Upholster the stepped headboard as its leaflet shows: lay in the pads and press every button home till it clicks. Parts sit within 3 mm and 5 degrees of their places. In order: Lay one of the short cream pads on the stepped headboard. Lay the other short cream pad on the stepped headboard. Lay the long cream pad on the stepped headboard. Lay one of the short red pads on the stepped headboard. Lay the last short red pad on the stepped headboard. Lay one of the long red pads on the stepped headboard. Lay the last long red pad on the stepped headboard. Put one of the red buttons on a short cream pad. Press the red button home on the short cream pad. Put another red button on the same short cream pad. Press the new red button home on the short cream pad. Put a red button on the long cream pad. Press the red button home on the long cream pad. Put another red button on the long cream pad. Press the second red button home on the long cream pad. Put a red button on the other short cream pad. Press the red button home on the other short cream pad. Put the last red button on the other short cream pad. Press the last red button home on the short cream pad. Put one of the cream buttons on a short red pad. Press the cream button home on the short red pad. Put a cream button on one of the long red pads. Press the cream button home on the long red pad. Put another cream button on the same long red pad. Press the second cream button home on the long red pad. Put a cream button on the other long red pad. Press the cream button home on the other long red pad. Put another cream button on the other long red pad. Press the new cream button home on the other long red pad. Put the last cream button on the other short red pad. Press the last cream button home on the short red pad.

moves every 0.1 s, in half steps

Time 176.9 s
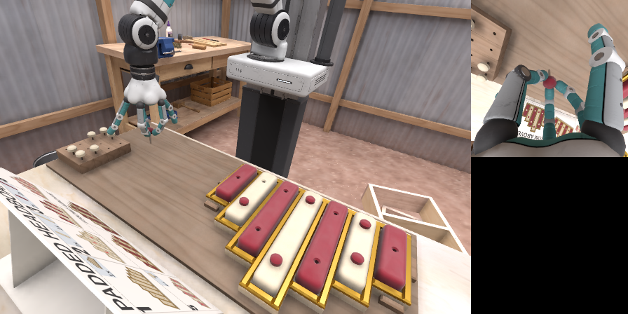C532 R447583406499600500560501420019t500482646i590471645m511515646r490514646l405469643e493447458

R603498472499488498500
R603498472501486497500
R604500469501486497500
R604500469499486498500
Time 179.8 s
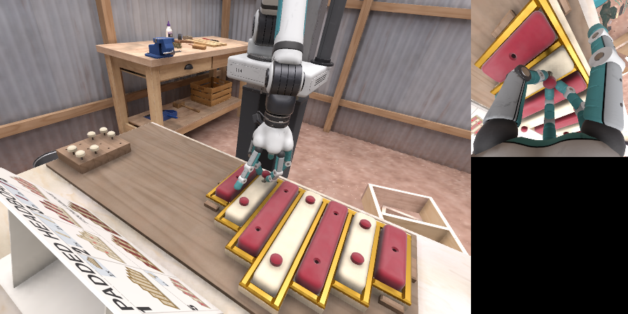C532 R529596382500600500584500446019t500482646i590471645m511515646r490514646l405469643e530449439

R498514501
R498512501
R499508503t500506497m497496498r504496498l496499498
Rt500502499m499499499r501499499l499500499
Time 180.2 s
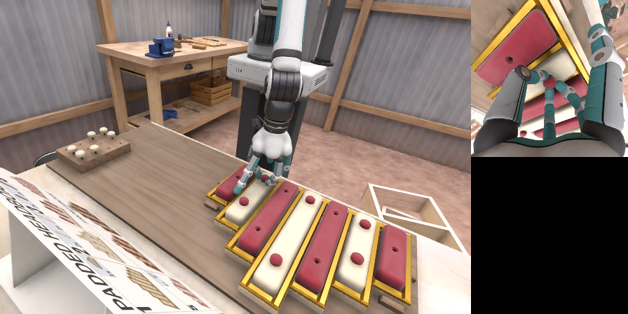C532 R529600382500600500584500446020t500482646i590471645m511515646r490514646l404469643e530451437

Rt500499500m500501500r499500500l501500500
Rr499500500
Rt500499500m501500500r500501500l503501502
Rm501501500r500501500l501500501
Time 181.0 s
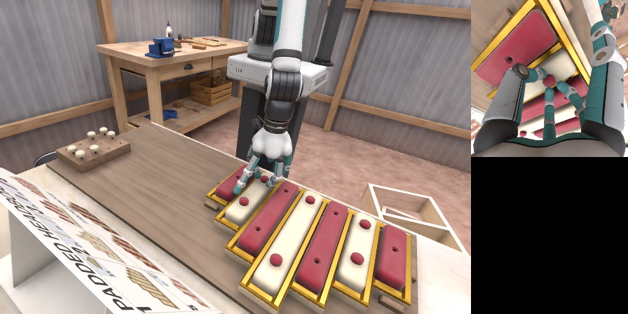C532 R529599382500600500584500446028t500478646i594470643m513518646r487518646l403468642e530451437

R498498501i513496491r499501500l489497491
R497488502i512496491m501501500l492498494
R496478505t500501500i510497491m499500500r501499500l489497491
R498480504t500504501m498497501r503497501
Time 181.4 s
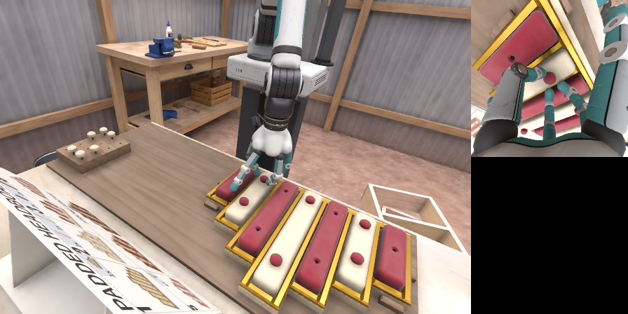C532 R529598382500600500584500446030t500477646i607465634m514518646r486518646l393466635e530450439

R499488503
Rt500504500i502499499m497496500r503496500
Rt500506500m496495500r503495500
R499502503t500502499m498498499r502497499
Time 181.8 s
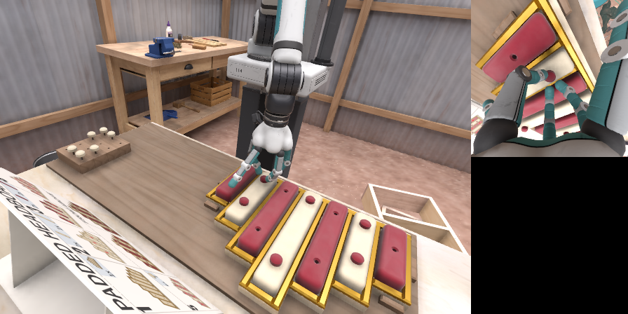C532 R528596382500600500584500446019t500483647i614463628m510514647r490514647l387464630e530449440

R499504503t500506497i497501503m497496497r503495497l502500501
R498508501t500501500i499500500m500499500r501499500l500499500
R498510501t500503499i499500500m498497499r502497499l500499500
R498510501t500505498i498501502m497495498r503496498l505502504
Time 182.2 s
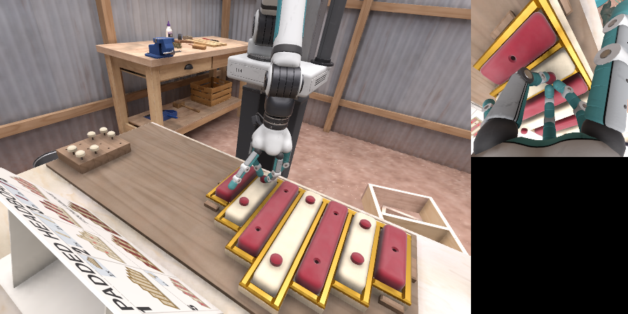C532 R528598382500600500584500446012t500487645i610464632m509512646r492511646l388463629e530450439

R499512503t500503498i498501502m497497498r502497498l505502505
R499514503i498501501
R499516503t500502499i498500501
Ri498500501l500500499
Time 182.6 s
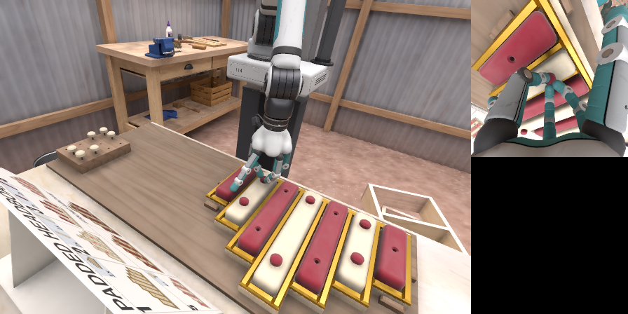C532 R528598382500600500584500446010t500487644i607466635m508511645r492510645l394465635e530450438

Ri495502504
hold
hold
R495494503
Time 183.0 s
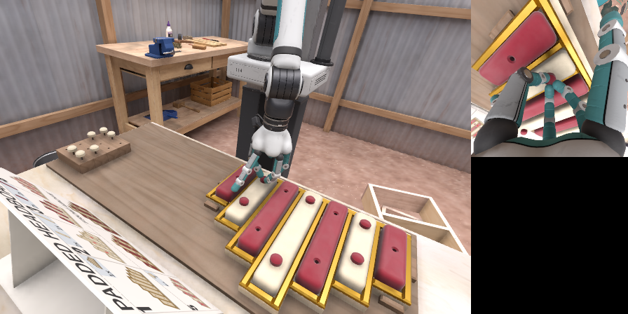C532 R529598382500600499584500446010t500487644i602467638m508511645r492510645l398467638e530450438

R485472507t500502500m498498499l497499498
R454462517t500500499m500499500r501499500l499500499
R420462527t500495501i505498496m503503501r497504501l496499497
R402476532t500490502i508497494m505507501r495508501l495498496
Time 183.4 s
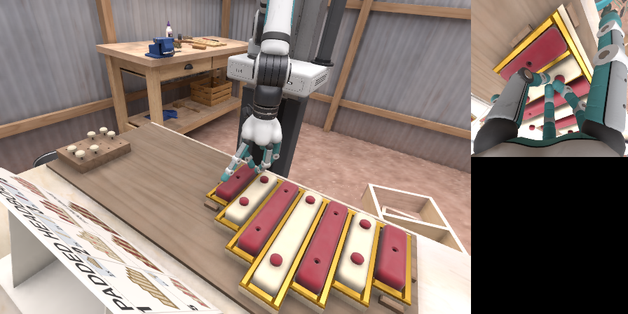C532 R519592385500600500584500446010t500488644i602467638m508511645r492510645l398467639e525446444

R397490532t500491502i509497493m505507501r495508501l492497494
R397498532i506498494r496506501l493498493
R396500533t500497501i504499496l496499496
R394500534i503499497l496499497
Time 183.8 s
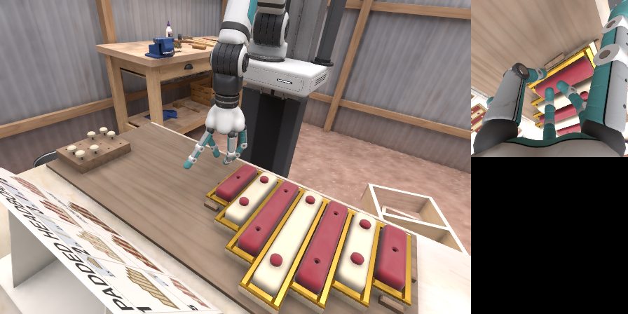C532 R496590392501600500584499446027t500479646i609465633m513517646r487518646l393465634e514445448

R397500535i502499498m500501500l493498493
R397500535l493498493
R396500533i504499496l496499496
R396500533i504499496l496499496
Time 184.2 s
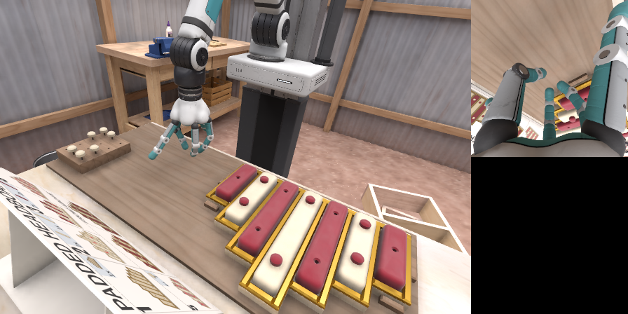C532 R476591399501600499584499446028t500478647i609464632m513518646r487518647l391465632e503446452

R396498533
R396498533l496498496
R397500535i502499497
R396500533
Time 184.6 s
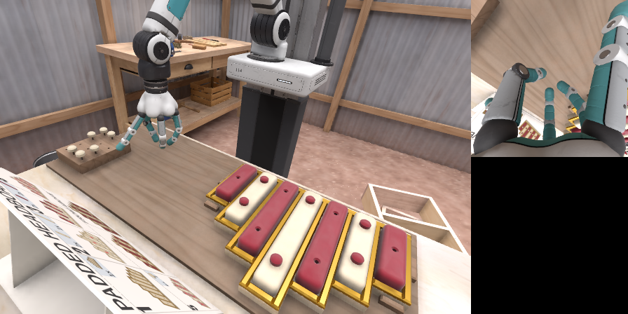C532 R450591407501600500584499446029t500478647i610464632m513518646r487518647l390464632e492449455

R397500532l496499496
R397500532i502499498
R397500535l497499497
R397500535
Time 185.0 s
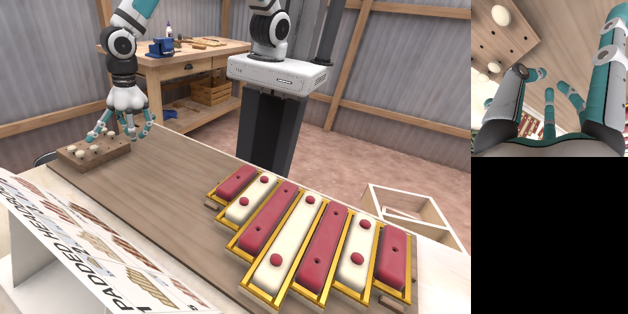C532 R426591414501600500584499446029t500478647i608465634m513518646r487518647l389464631e481455458

R396500533i504499496
R396500533
R398500534
R408502530
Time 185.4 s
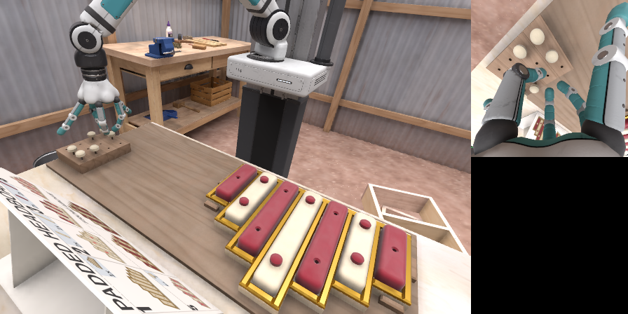C532 R406591420501600500584499446029t500478647i608465633m513518646r487518647l389464630e470463461

R420504527i506498494
R444508519
R465510513i504499496
R483506506i504499496
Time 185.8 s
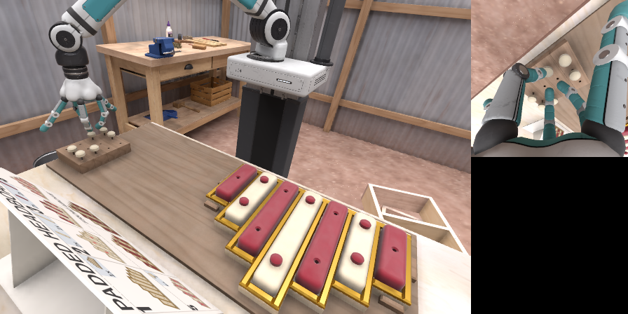C532 R390592426501600500584499446029t500478647i610464632m513518646r487518647l389464630e464471463

hold
Ri504499496
hold
R501504502
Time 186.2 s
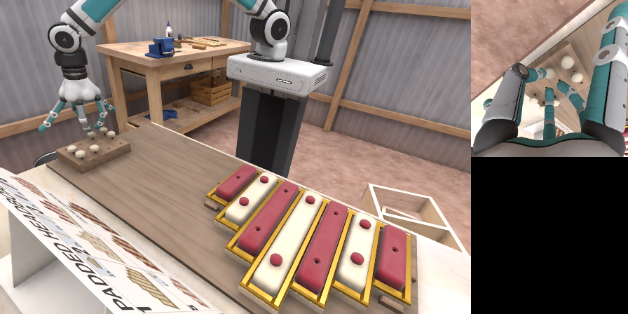C532 R390592426500600500584500446029t500478647i610465632m513518646r487518647l389464630e463471463

R500516500
R500528500
R498530501
R498524501
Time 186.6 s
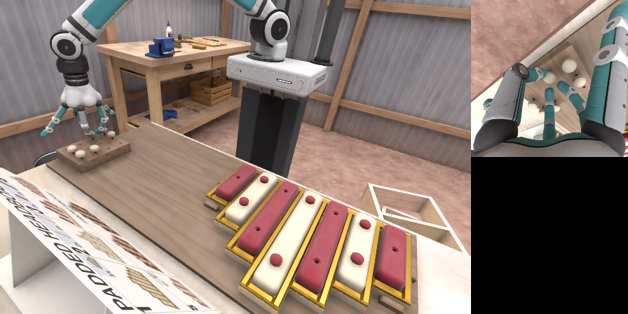C532 R390597425500600500584500446029t500478647i610465632m513518646r487518647l388464630e462474462

R499518503
R499510503
R499504503
hold
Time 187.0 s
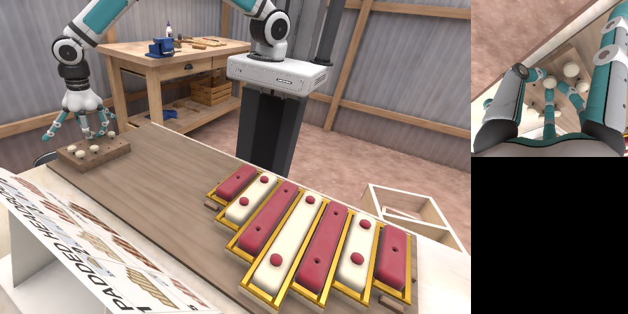C532 R390600425500600500584500446029t500478647i610465632m513518646r487518647l388464630e461475462

Rt500502500i503499497m499499500r501499500l499500499
Rt500505500m497496500r503496500
Rt500501500m500499500r500499500
Rt500504498i502499498m498497498r503497498l499500499
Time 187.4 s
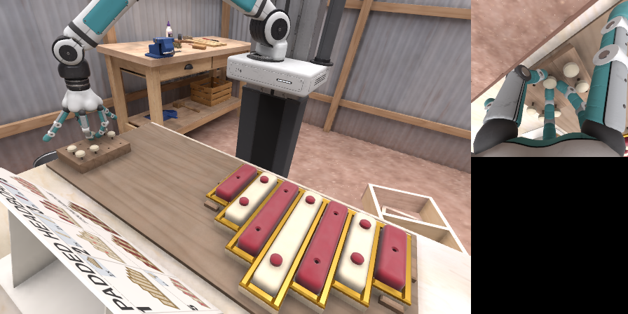C532 R390600426500600500584500446024t500480647i609465632m512516647r488516647l390464632e461475462

Rt500508496i499500500m496494497r504494497l502500501
Rt500510495i496501503m494492496r505493496l505501504
Ri495502504l506502505
Rt500508496i496501503l504502503
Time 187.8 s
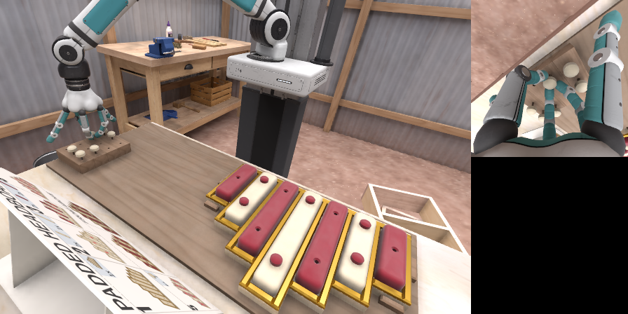C532 R390600426500600500584500446020t500483645i603467638m511515646r489514646l397466637e461475462

Ri498500501l503501502
R498496501
R498478501i501500499
R500458500
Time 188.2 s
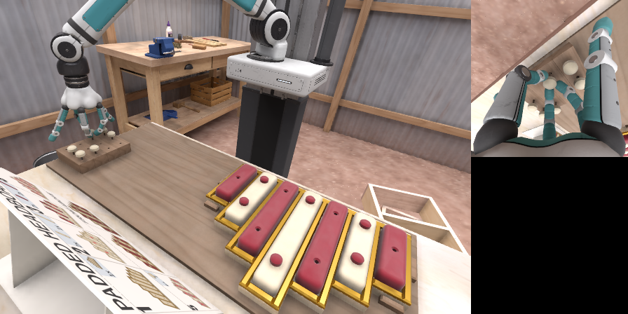C532 R390597425500600500584500446020t500483646i596469642m511515646r489514646l403468642e462474462

R503442501
R512436497
R541444483
R572460468i504499497l497499498
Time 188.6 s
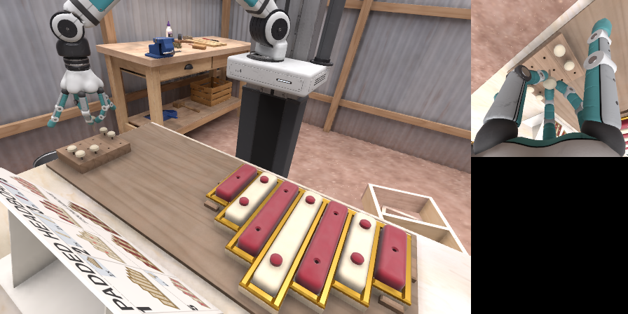C532 R396585422500600500584500446020t500483646i596469643m511515646r489514645l403468642e468465463

R588478460
R594492457
R595498459
R595498459
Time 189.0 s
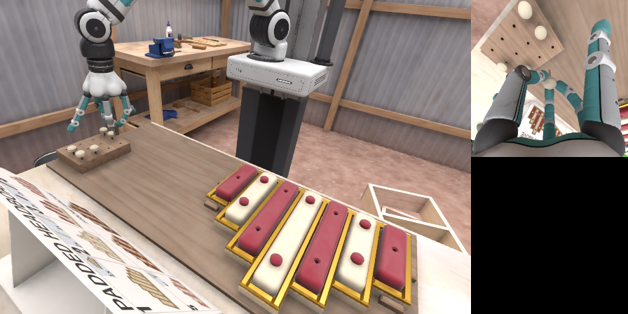C532 R417583413499600500584500446020t500483646i595470643m511515646r489514645l402468641e479456460

R595500459
R594500457
R594498457
R595498459
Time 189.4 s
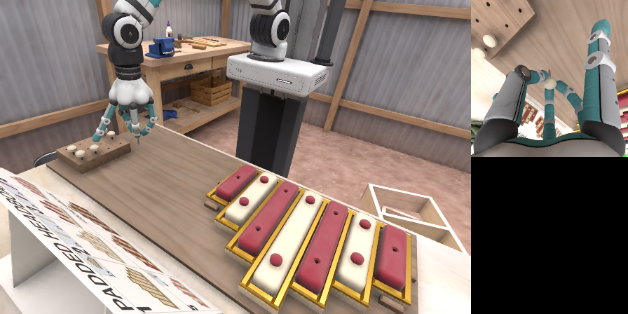C532 R436583404499600500584500446020t500483646i595470643m511515646r489514645l401468641e489450456

R595500459
R595500459
R595498459
R595498459
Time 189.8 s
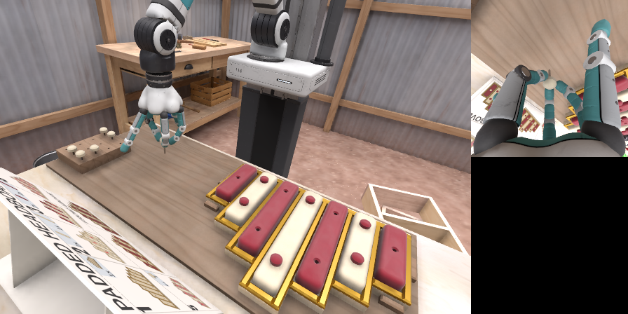C532 R458583394499600500584500446020t500483646i595470643m511515646r489514645l401468641e499447452

R595500459
R594500457
R596498458
R595498459
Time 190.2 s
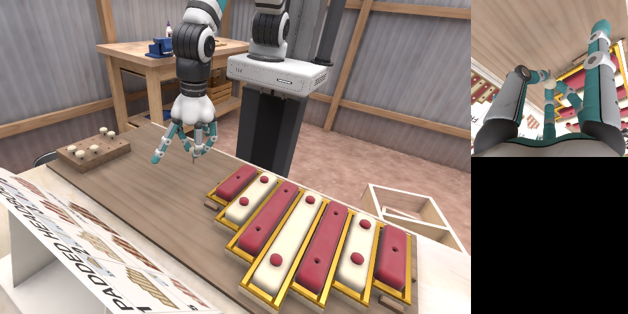C532 R482583383499600500584501446020t500483646i595470643m511515646r489514645l401468641e509446448

R595498459
R594498457
R595500459
R595500459
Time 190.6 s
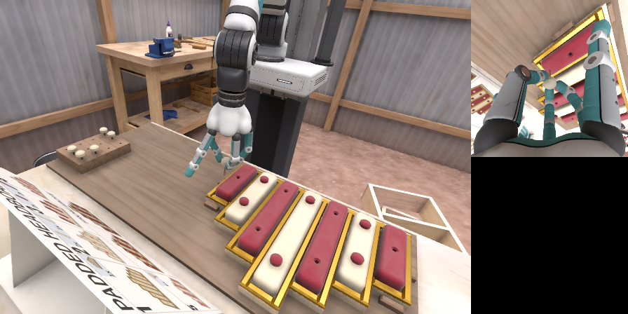C532 R504583373500600500584501446020t500483646i595470643m511515646r489514645l401468641e518447444

R594498457
R595498459
R595498459
R595498459
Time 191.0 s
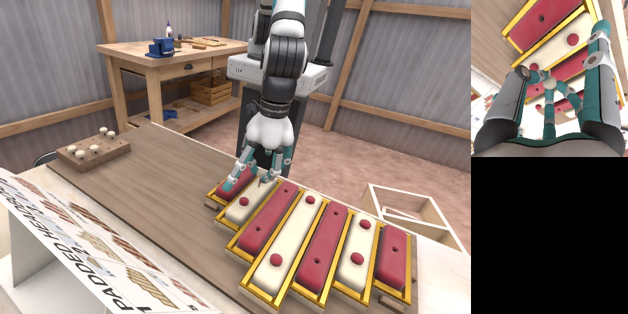C532 R525583363500600500584500446020t500483646i595470643m511515646r489514645l401468641e527450439

R595498459m496493496r505495497
R596498458
R595498459
R595498459
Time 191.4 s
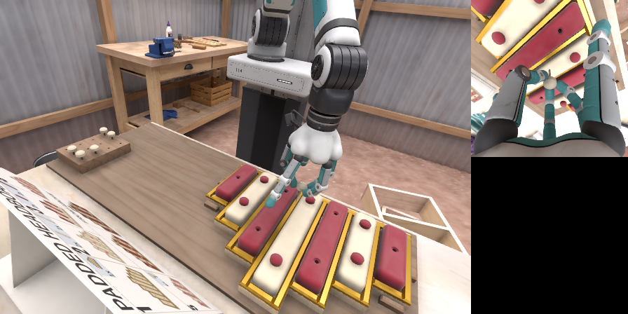C532 R547583353500600500584500446019t500482646i595470643m511515646r490514646l401468641e537455433

R595498459
R595498459
R595498459
R595498459
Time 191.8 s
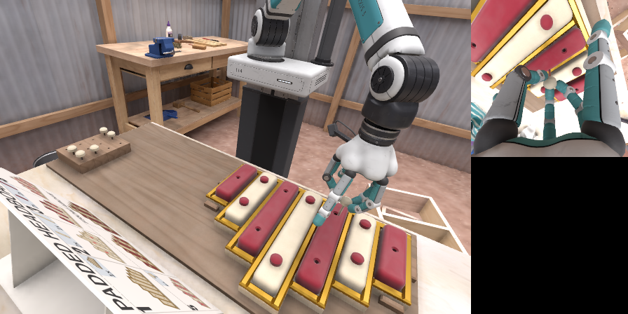C532 R566583345500600500584500446019t500482646i595470643m511514646r490514646l401468641e547463428

R595498459
R593498460
R583500463
R571504469
